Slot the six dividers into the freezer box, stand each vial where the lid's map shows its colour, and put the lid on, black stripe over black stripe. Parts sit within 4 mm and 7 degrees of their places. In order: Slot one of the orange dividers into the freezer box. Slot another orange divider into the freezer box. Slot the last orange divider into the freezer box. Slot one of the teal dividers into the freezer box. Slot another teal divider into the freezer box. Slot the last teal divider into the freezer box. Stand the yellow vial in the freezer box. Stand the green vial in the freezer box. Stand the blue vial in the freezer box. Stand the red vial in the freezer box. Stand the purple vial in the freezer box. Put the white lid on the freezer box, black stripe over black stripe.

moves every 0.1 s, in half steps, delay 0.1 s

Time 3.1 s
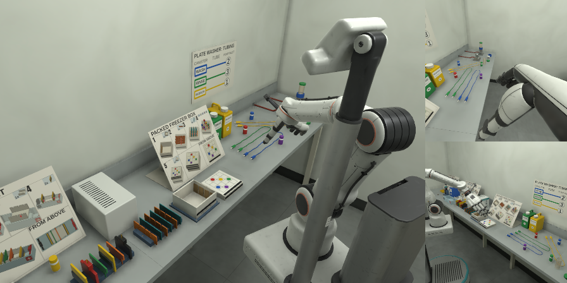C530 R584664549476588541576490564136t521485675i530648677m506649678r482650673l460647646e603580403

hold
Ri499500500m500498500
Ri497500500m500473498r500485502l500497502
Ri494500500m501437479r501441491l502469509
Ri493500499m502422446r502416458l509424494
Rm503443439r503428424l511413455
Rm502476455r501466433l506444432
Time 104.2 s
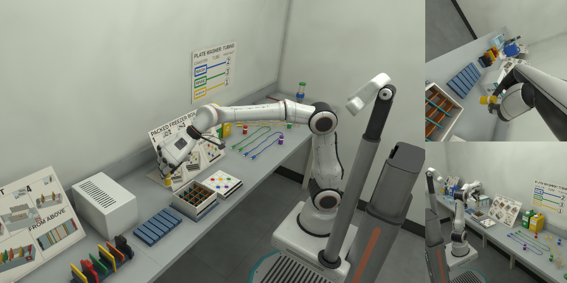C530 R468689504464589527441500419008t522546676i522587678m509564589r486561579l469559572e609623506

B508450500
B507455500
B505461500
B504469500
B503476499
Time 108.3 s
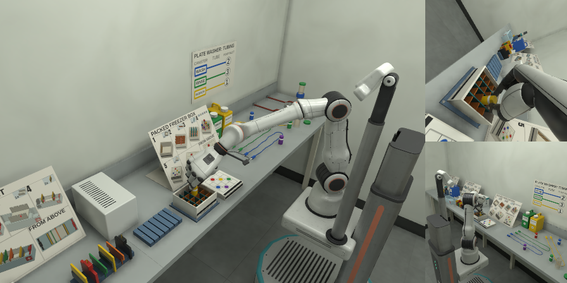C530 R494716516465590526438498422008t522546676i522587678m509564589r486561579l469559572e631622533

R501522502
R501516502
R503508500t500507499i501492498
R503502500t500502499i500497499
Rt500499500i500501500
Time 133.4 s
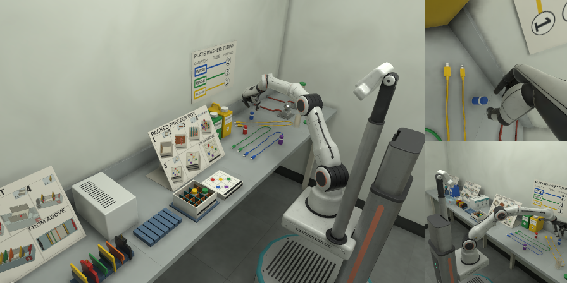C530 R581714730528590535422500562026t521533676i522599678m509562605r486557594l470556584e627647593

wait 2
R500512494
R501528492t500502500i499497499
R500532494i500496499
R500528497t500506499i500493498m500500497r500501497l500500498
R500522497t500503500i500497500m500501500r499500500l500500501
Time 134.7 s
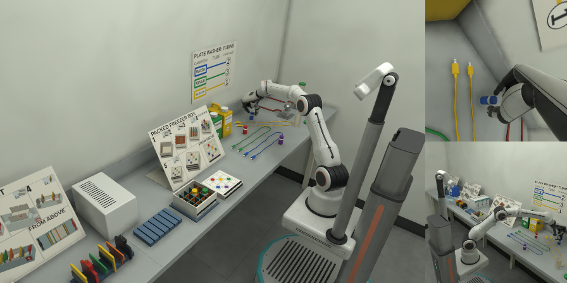C530 R581723729528590534422500562018t521538677i522595678m509562604r486557593l470556584e627647594

Rt500504500i500496500m500500501r500500501l500500501
Rl500500501
Rt500501501i500498501
Rt500502500i500497500
Rt500503500i500496500
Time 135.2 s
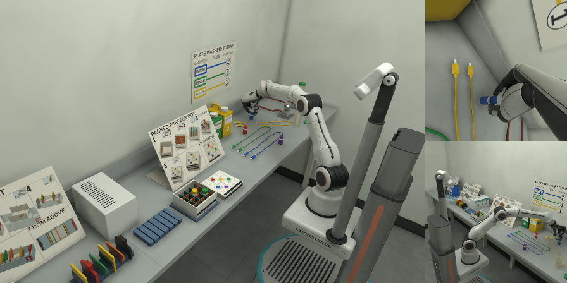C530 R581723729528590535422500562012t522543676i522591678m509562605r486557594l470556585e627647594

Rt500504500i500495500
Rt499500500i500499500
Rt500504499i500496499m500500499r500500498l500500498
Rt501508497i501493497m500499495r500500496l500500496
Rt501510497i501491497r500500496l501500496
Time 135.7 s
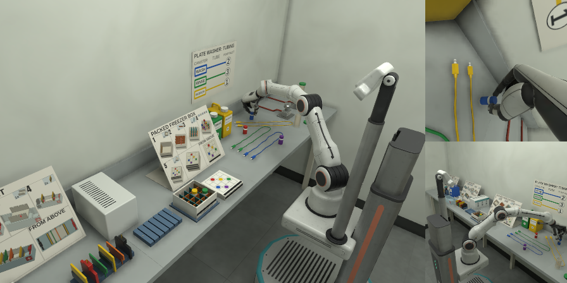C530 R581723729528590535422500562009t521544677i522588678m509562605r486557594l470556585e627647594

Rm500500495r500500496l501501496
Rt501510498i501491498m500500495r500500496l501501496
Rr500500496
Rm500500496r500501496l500501497
Rm500500496r500501496l500501497
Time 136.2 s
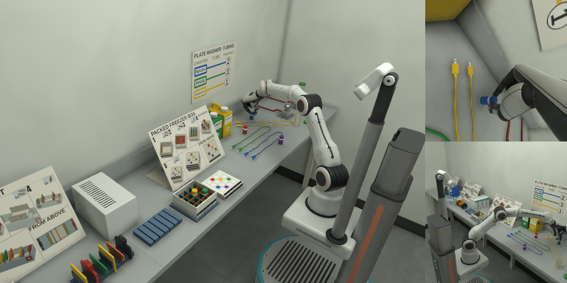C530 R581723729528590535422500562007t521546676i522587678m509562598r486557587l470557578e627647594

R500494497
R500472497m500500496r499501496l500501497
R499446496m500500496l500501497
R496422483500502500500
R488414468m500501497r500502498l500501498
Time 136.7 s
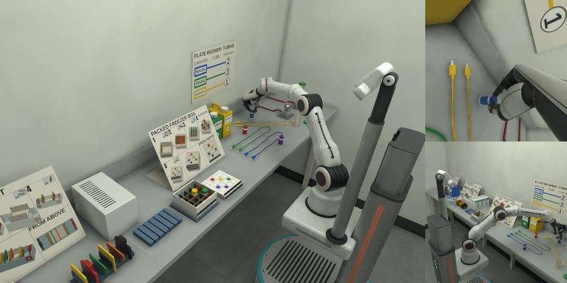C530 R581717729528590535422500562007t521546676i522587678m510562592r486558581l469558574e628646593

R480414446
R473426428
R467440415m500501500r499502499
R465452406
R463466401
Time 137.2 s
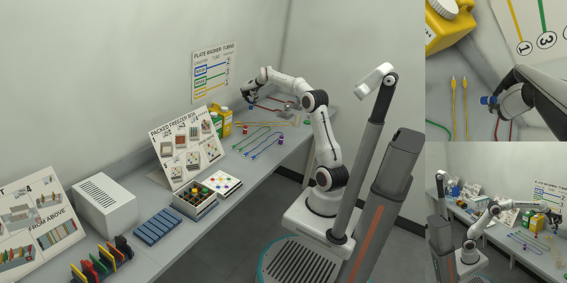C530 R575697714528590535422499563008t521546676i522587678m510563589r486560579l469559572e628636580

R461476399
R460484397
R460490395
R460494395
R460498395
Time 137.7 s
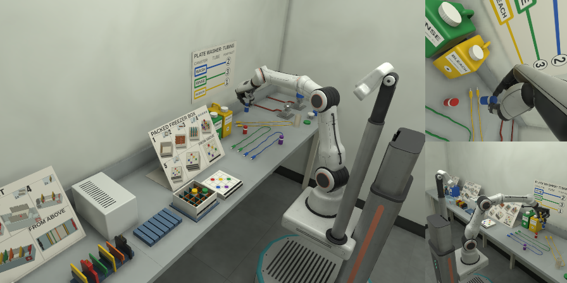C530 R565691687528589535422499563008t521546676i522587678m510564589r485561579l469560572e632626560

R460500395
R460500395
R459500396
R459500396
R462502396497500500500
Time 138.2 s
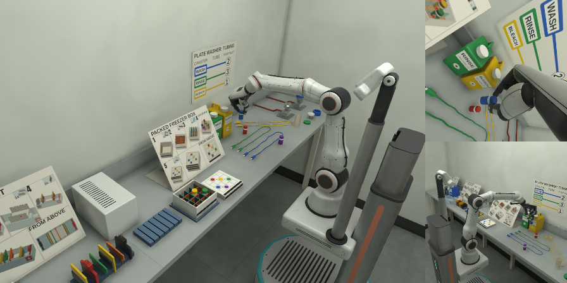C530 R553690659528589536422499563008t521546676i522587678m510564589r485561579l469560572e637622546

R460502395
R459500396
R460500395
R460500395
R460502397
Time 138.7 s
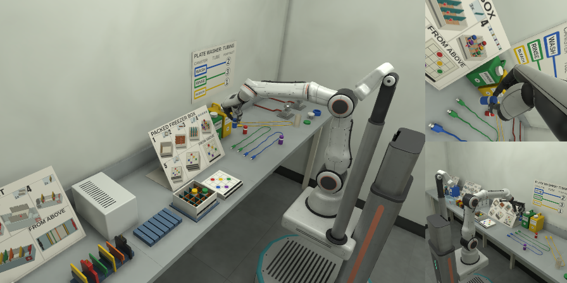C530 R542690632528589536422499563008t521546676i522587678m510564589r485561579l469560572e641620538

R460502397
R460502395
R460500397
R459500396
R460502397
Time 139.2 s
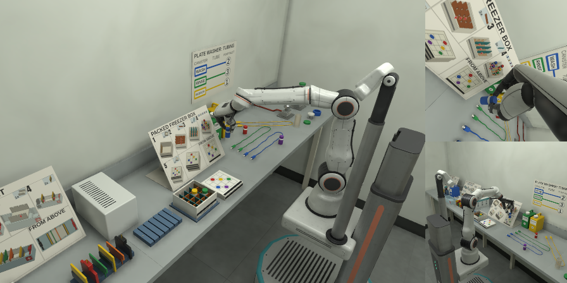C530 R531690604528589536422499563008t521546676i522587678m510564589r485561579l469560572e641620536

R460502395
R460502397
R460500397497500500500
R460500397
R461500399
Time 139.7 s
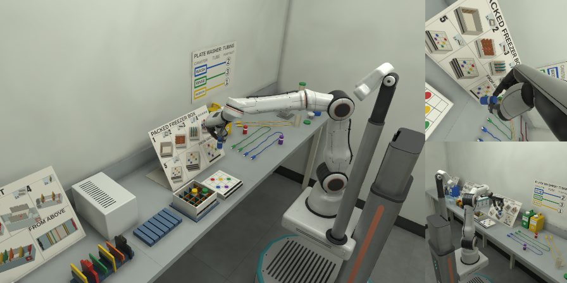C530 R520690576528589536423499563008t521546676i522587678m510564589r485561579l469560572e634621534

R460502397
R462502396
R462500396
R461500399
R461500402
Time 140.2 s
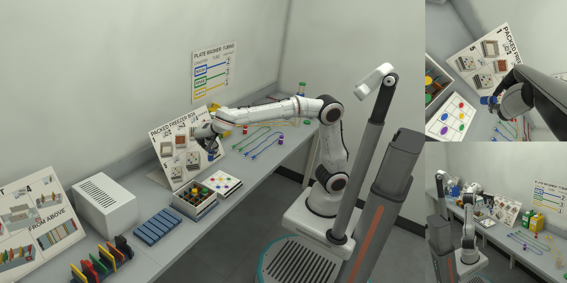C530 R509690548528589535423499563008t521546676i522587678m510564589r485561579l469560572e621624528

R461500399
R461500399
R461502399
R464506402
R464514402
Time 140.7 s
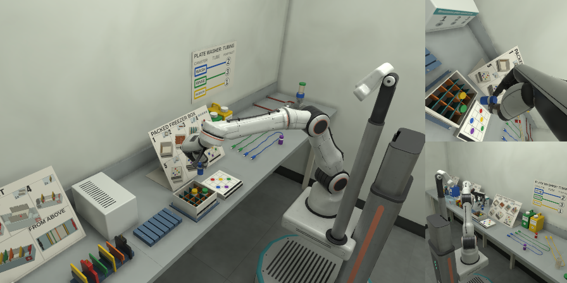C530 R497691520528589535423500563008t521546676i522587678m510564589r485561579l469560572e605633517

R467528412
R473540431
R482546457
R493544480
R500526494
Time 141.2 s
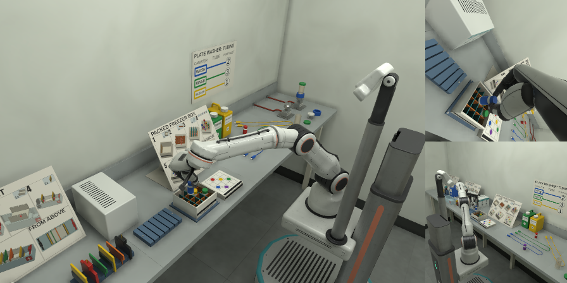C530 R489699499529589536423500563008t521546676i522587678m510564589r485561579l469560572e592646505

hold
R501498502
R501498502498500501500
hold
R503498503
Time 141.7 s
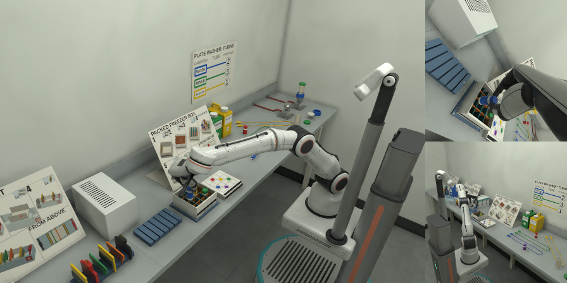C530 R489703498528589535423500563008t521546676i522587678m510564589r485561579l469560572e592647505

R504506502
R504514502498498501500
R504520502
R504520502
R502520499
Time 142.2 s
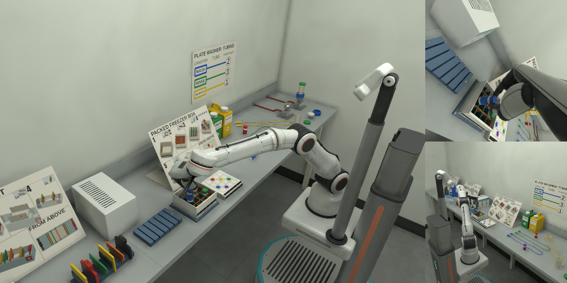C530 R489706498528590535422500563008t521546676i522587678m510564589r485561579l469560572e593645505

R502518499
R503516500
R501512502
R500510500
R501510502
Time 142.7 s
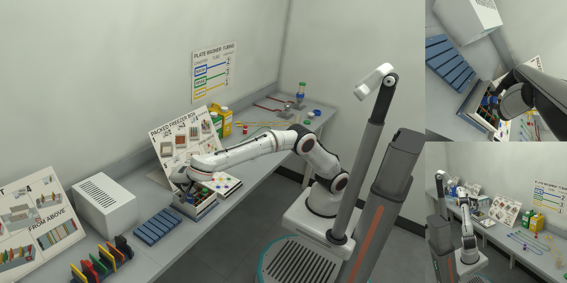C530 R489711498528590535422500563008t521546676i522587678m510564589r485561579l469560572e593645505

R503506500
hold
hold
hold
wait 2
R503498503
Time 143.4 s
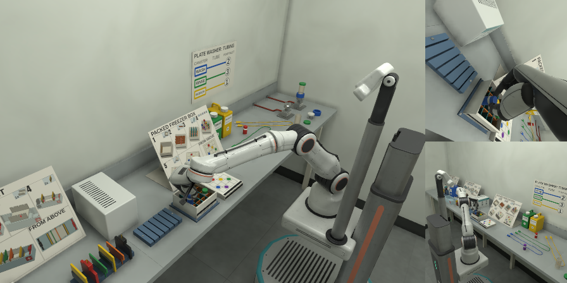C530 R489712498528590534422500563008t521546676i522587678m510564589r485561579l469560572e593646505

R504498505
hold
hold
hold
R503506500503500500500
R504516502
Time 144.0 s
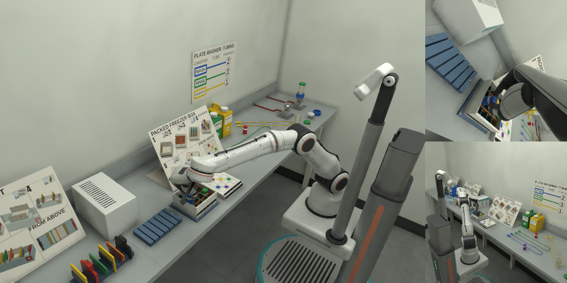C530 R489712499528590534422500563008t521546676i522587678m510564589r485561579l469560572e593645506

R504526502497502503500
R503526503492502506500
R504522505491500508500
R504520505491498508500
R503514503489500509500
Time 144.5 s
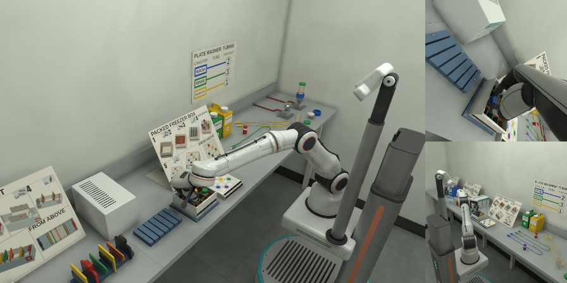C530 R489719499525592532423499563008t521546676i522587678m510564589r485561579l469560572e595643507

R504508502491500508500t500507498i501493498
R504502502494500505500t500502499i500498499
Rt500499500i500501500
Rt501499500i500501500
Rt501498500i500502500
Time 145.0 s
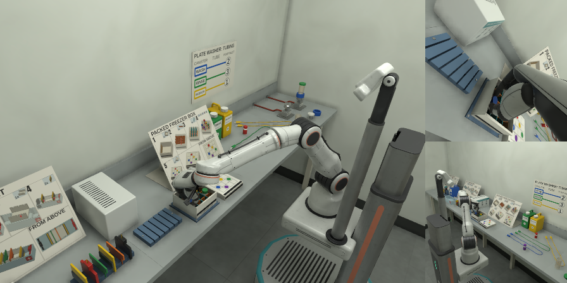C530 R489721499520594526422499563009t521545676i522588678m510564589r485561579l469560572e598640509

Rt501498500i500502500
Rt500495500i500505500m500499502r500499502l500499502
Rm499501505
Rm499499506r500497509l501497507
Rm499499511r500498506l502496507
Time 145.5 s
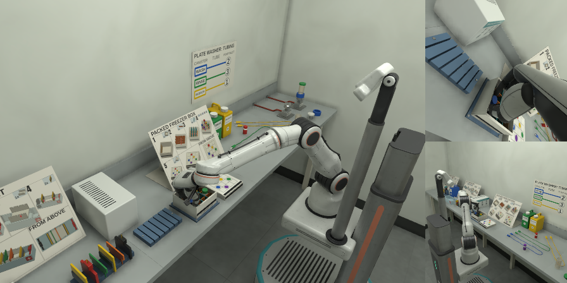C530 R489722499520594526422499563016t521540676i522593678m509563591r485560581l468559573e598640509

Rt500499500r501497506l501498508
Rm500501506r501498505l501499505
Ri499499500m500500503r500498504l500501504
Rm500500503r500500503l501500503
Rr500501502
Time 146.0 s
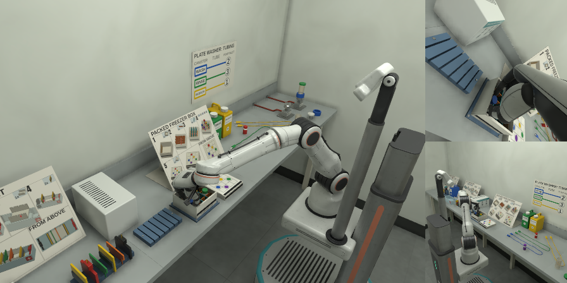C530 R489722499520594526422499563018t521539676i522595678m509562602r486556591l469555583e598640509

R503494500t500497500i500502500m500500503r500501502
R503474500t500494500i500504500
R504450505500498500500t500495500i500504500m500500501
R511434522500492500500
R520430546500488500500r500500501
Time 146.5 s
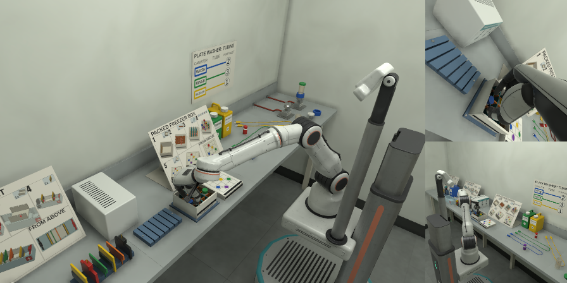C530 R490717499520594526422499563024t521534676i522598678m509562606r486557593l470555585e599639510

R533446572500484500500
R541470588502482499500
R543486597502484499500
R546492600502484499500
R546496600502484499500
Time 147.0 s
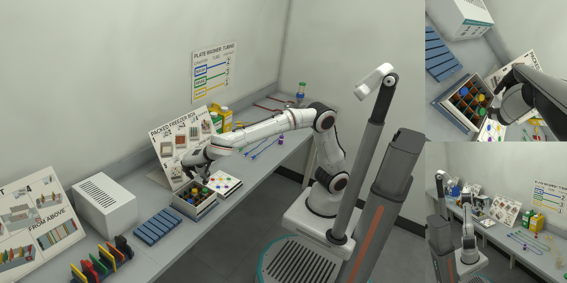C530 R498705519517594529414499551025t521534676i522599678m509562606r486557594l470555585e615627521

R546496600503482500500
R545498599503482500500
R545498599503484500500
R545498599503484500500
R543498597502484499500
